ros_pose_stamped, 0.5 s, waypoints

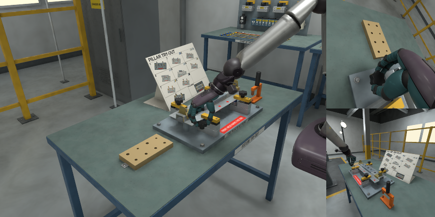R 466 217 95, -1 0 -100, 71 71 -1, 29, tips 15 22 124, 23 66 125, 7 66 125, -10 42 56, -22 42 51. Base. Camera -56 916 591, 65 -62 -45, -70 -71 -4
pose: {position: {x: 0.4659, y: 0.2165, z: 0.0948}, orientation: {x: -0.381, y: -0.924, z: 0.003, w: 0.002}}
gripper: {position: 0.0287}
thumb: {thumb_x: 0.0151, thumb_y: 0.0223, thumb_z: 0.1243}
index: {index_x: 0.0234, index_y: 0.0658, index_z: 0.1255}
middle: {middle_x: 0.0066, middle_y: 0.0662, middle_z: 0.1252}
ring: {ring_x: -0.0104, ring_y: 0.0424, ring_z: 0.0560}
little: {little_x: -0.0219, little_y: 0.0418, little_z: 0.0513}
base: {forward: 0.0000, left: 0.0000, turn_left: 0.000}

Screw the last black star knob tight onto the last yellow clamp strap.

pose: {position: {x: 0.4806, y: 0.1464, z: 0.1303}, orientation: {x: -0.056, y: -0.998, z: -0.002, w: 0.006}}
gripper: {position: 0.0138}
thumb: {thumb_x: 0.0178, thumb_y: 0.0508, thumb_z: 0.1155}
index: {index_x: 0.0215, index_y: 0.0505, index_z: 0.1206}
middle: {middle_x: 0.0053, middle_y: 0.0520, middle_z: 0.1199}
ring: {ring_x: -0.0106, ring_y: 0.0427, ring_z: 0.0556}
little: {little_x: -0.0212, little_y: 0.0409, little_z: 0.0521}
base: {forward: 0.0000, left: -0.0002, turn_left: 0.000}
